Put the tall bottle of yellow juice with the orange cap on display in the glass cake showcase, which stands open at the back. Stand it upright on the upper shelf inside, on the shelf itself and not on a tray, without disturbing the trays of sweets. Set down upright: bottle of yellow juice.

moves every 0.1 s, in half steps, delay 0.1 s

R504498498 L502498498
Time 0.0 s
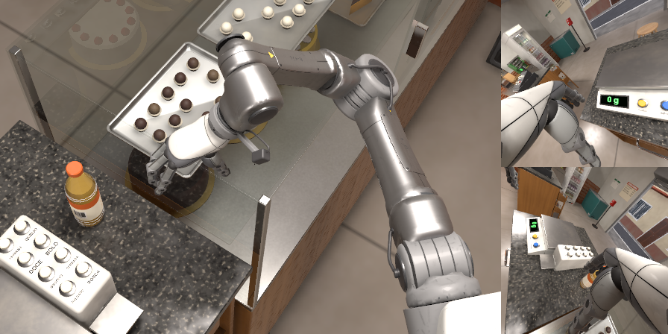C560 R483781405500600500402500480104t509490633i525612635m507613635r489613631e565776454 L454797286500600500598500520104t509510633i525388635m506387635r489387631e516738212

R502494498 L502494498
R502484498e498484500 L504486498e498490504
R502472498e498472500 L504472498e498476504
R504460498e498462500 L504460498e498466504
R504450496e498454500 L504452498e500460504
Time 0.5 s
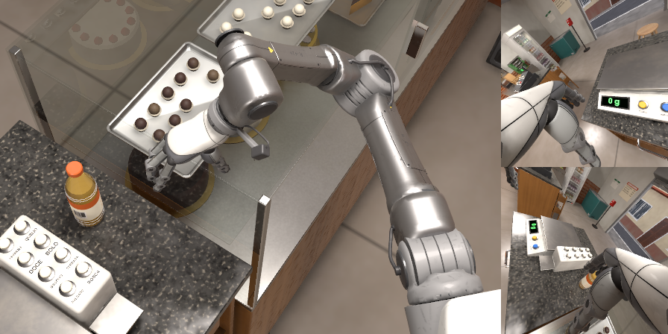C560 R483776405500600500402500480104t509490633i525612635m507613635r489613631e565773454 L454793286500600500598500520104t509510633i525388635m506387635r489387631e516735212

R504448496e496452500 L502448498e500458504
R504454498e498456500 L502454498e498460504
R502456498e498456500 L502456498e498460504
R502456498e498456500 L504456498e498460504
R504456498e498456500 L504456498e498460504
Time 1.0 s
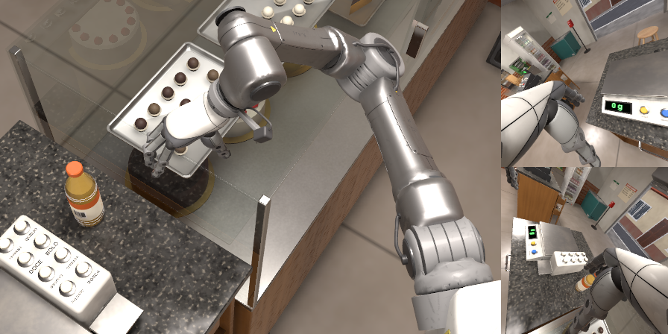C560 R483764405500600500402500480104t509490633i525612635m507613635r489613631e565761454 L454780286500600500598500520104t509510633i525388635m506387635r489387631e517723212

R504456498e500458500 L502456496e498462504
R504458498e498458500 L502458496e498464504
R502458498e498458500 L504460498e498464504
R502458498e498458500 L504458498e498462504
R504458496e498458500 L502458498e498462504
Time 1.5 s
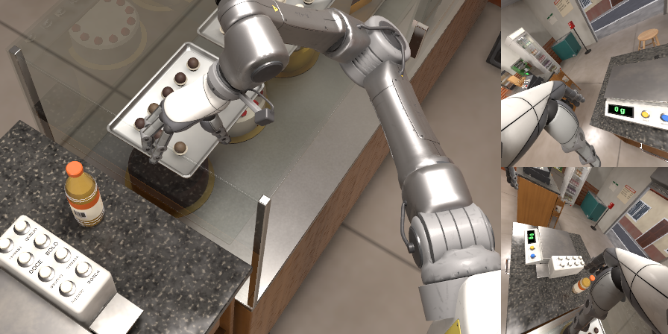C560 R483752405500600500402500480104t509490633i525612635m507613635r489613631e565750454 L454769286500600500598500520104t509510633i525388635m506387635r489387631e517712212

R504458496e500458500 L502458498e498462504
R504458498e500458500 L504458498e498462504
R504462498e500462500 L504464498e498464504
R504474498e500470500 L504474498e496472504
R502486498
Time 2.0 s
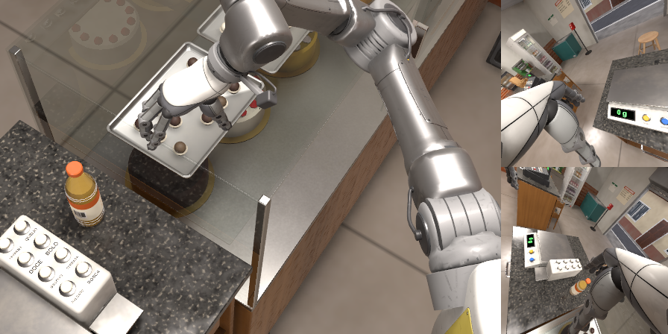C560 R484742405500600500402500480104t509490633i525612635m507613635r489613631e565739454 L454758286500600500598500520104t509510633i525388635m506387635r489387631e517701212

L502496498
hold
hold
hold
R522502486493502491500t500501500i500499500m500499500r500499500
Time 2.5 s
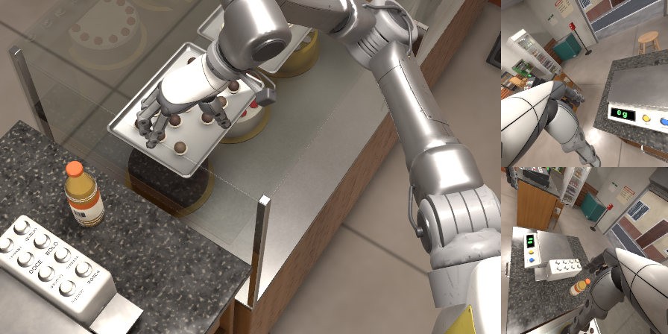C560 R483741405500600500402500480104t509490633i525612635m507613635r489613631e565737454 L453758286500600500598500520104t509510633i525388635m506387635r489387631e516699212

R541510475486506478500t501504501i500496501m500495500r500496500
R557514464480510465500t501507500i500493500m500492500r500492500
R568514456473512459500t501509500i500491500m500490500r500490500
R577512447467514454500t502509500i500491500m500495500r500495500
R581508443466516450500t501504500i500496500m500495500r500495500
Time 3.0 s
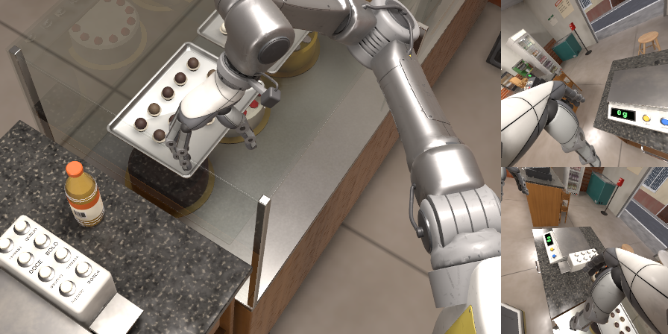C560 R497745395526595481404524486087t510499634i525602635m506603635r489603631e566737454 L454758286500600500598500520104t509510633i525388635m506387635r489387631e516699212

R579502443464516447500t500502500i500499500m500499500r500496500
R575496442464516447500t500511500i500495500m500496500
R571492442462516449500t500502500i500499500m500499500r500499500e516520502
R569486444460516449500t500506500i500497500m500497500e518526500
R565480447459516451500t499496500i500501500m500499500e520534498
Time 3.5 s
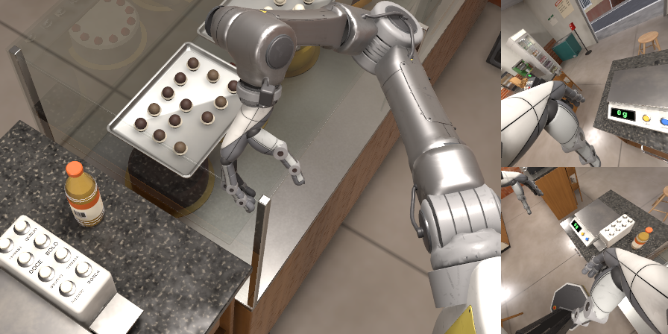C560 R519743379558562447422561485075t512507634i525597636m506599635r489599631e568741454 L454758286500600500598500520104t509510633i525388635m506387635r489387631e516699212

R560476453459516451500e525540497
R555472456457514451500e527544495
R551470460457512453500e531550494
R544466467457512453500e535550492
R538462470455512452500e540552489
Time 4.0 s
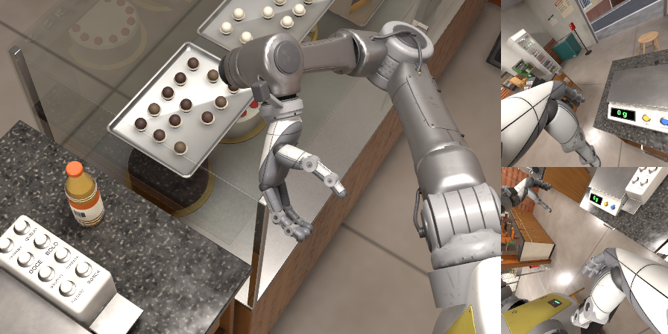C560 R534734366566508425452581466077t511504634i525597636m506598635r489599631e576752454 L454758286500600500598500520104t509510633i525388635m506387635r489387631e516699212

R531462475455510452500e536556484
R526460483453506454500e538558482
R518462488453504456500e537558480
R511462493453504456500e533562474
R504464500451502456500e532564470
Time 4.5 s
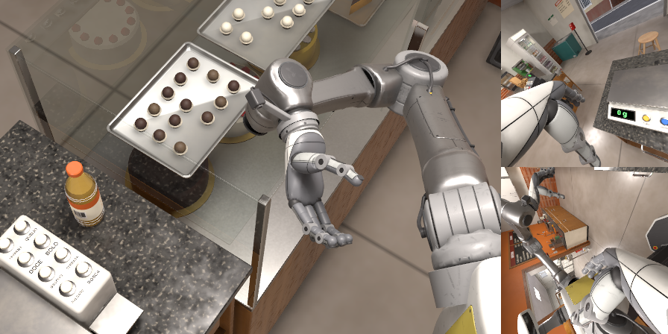C560 R539722362552451430483574435077t511504634i525597636m506598635r489599631e587767450 L454758286500600500598500520104t509510633i525388635m506387635r489387631e516699212

R497466506451498458500e526564467
R491468511448496460500e517566462
R484472516448494462500e511570457
R475480521448490464500e500574450
R467484524448486466500e490574445
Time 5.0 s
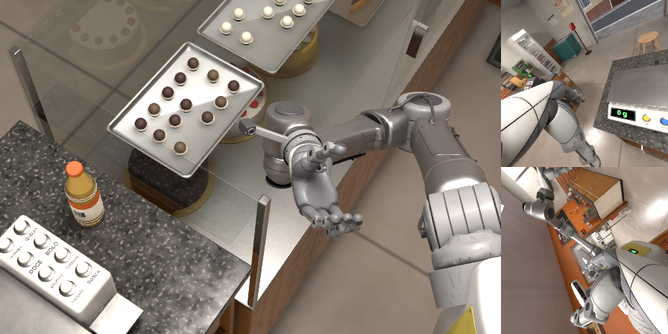C560 R535712367527410466508538408077t511504634i525597636m506598635r489599631e593784440 L454758286500600500598500520104t509510633i525388635m506387635r489387631e516699212

R461490528447484468500e483574438
R456498529447482470500e478576431
R452506531447478474500e471574424
R446514534446476478500e463570417
R439522535446474480500e460564413
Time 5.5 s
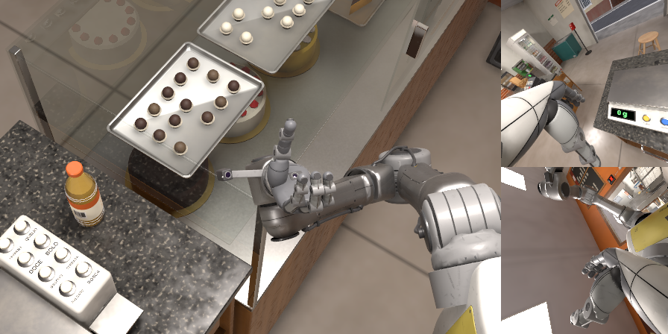C560 R521711377501402517530484406077t511504634i525598636m506598635r489599631e588805423 L454758286500600500598500520104t509510633i525388635m506387635r489387631e516699212

R436530535446472484500e456558410
R434538532447470488500
R432546532447468490500
R428556532446468494500
R428564530446468498500e453526416
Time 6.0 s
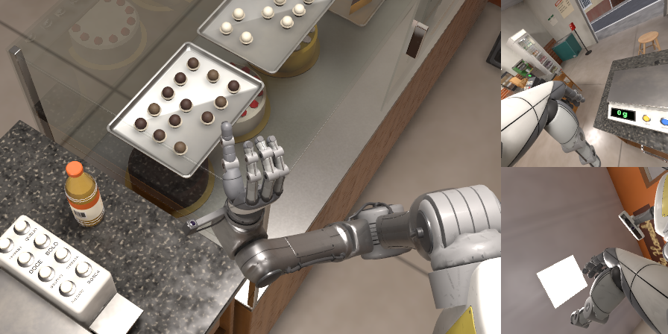C560 R501723389477423559548438438077t511504634i525598636m506598635r489599631e577819399 L454758286500600500598500520104t509510633i525388635m506387635r489387631e516699212

R427570526445466502500e455518422
R427576524445466504500e456514426
R429584522447466506500
R431590518446464510500e461502457
R434594516448466512500e462496479
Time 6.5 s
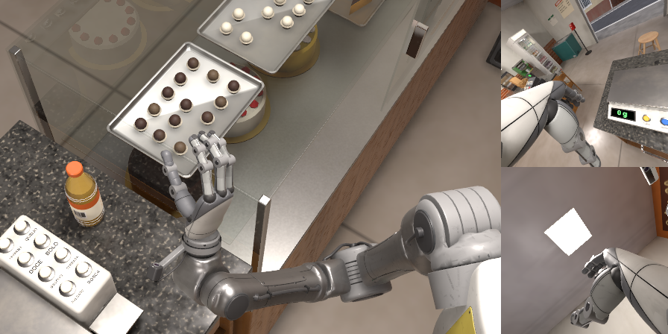C560 R479746397456457579563423492077t511504634i525598636m506598635r489599631e566824379 L454758286500600500598500520104t509510633i525388635m506387635r489387631e516699212

R436596515450468512500e466494482
R438600513450468512500e469494492
R442602511450468514500e474494495
R446604514452468516500e481498488
R450604514454470517500e490500483
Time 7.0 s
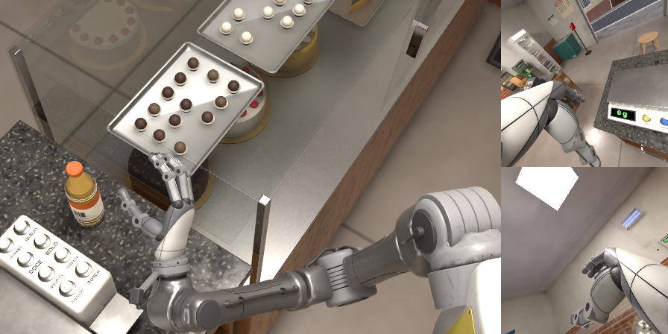C560 R460774400435484574566441546077t511504634i525598636m506598635r489599631e558823376 L454758286500600500598500520104t509510633i525388635m506387635r489387631e516699212

R454608517454470515500e496500485
R457610521454470515500e503500492
R462612528456472515500e508502503
R468612536458472513500e510502515
R475602543463474510500e513500524
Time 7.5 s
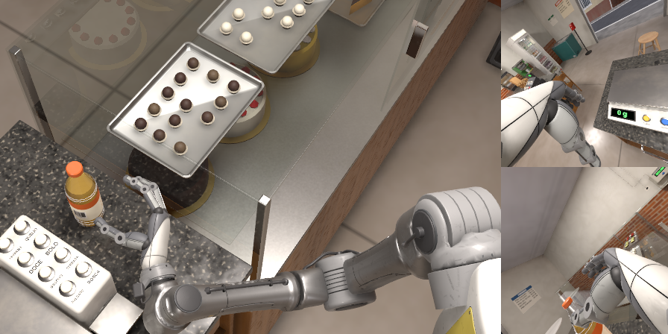C560 R446806405417500556555478580077t511504634i525598636m506598635r489599631e558823374 L454758286500600500598500520104t509510633i525388635m506387635r489387631e516699212

R482588546469478506500
R489566541477484505500e513500514
R496544534486490502500e509502509
R502522520492494499500e503500506
hold
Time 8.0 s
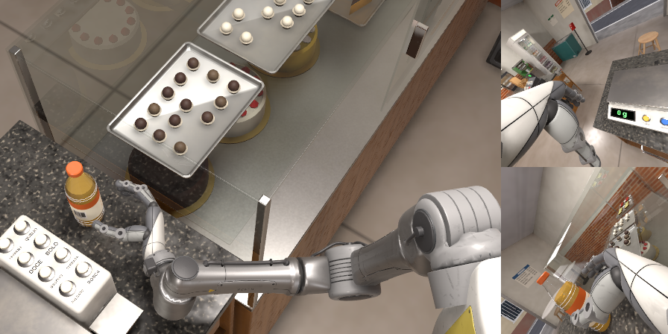C560 R441826414410505542542500591077t511504634i525598636m506598635r489599631e562823379 L454758286500600500598500520104t509510633i525388635m506387635r489387631e516699212

R504496502500500500500
hold
hold
hold
hold
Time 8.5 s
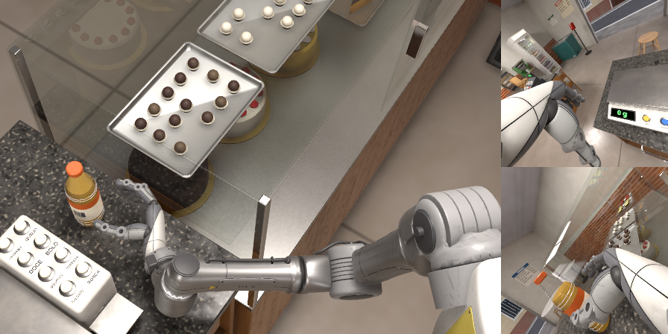C560 R441826415409506542542500591077t511504634i525598636m506598635r489599631e562823379 L454758286500600500598500520104t509510633i525388635m506387635r489387631e516699212

R504496498
R504494496
hold
hold
hold
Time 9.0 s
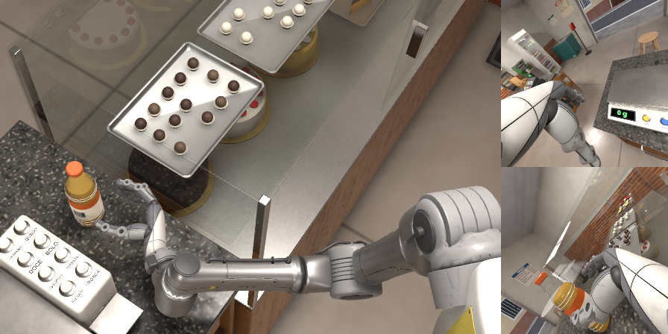C560 R441826415409506542542500591077t511504634i525598636m506598635r489599631e562823379 L454758286500600500598500520104t509510633i525388635m506387635r489387631e516699212

R485502510500498498500t500497500i500503500m500503500r500502500
R465504522
R455504525498498498500
R455504523498496498500
R462502518
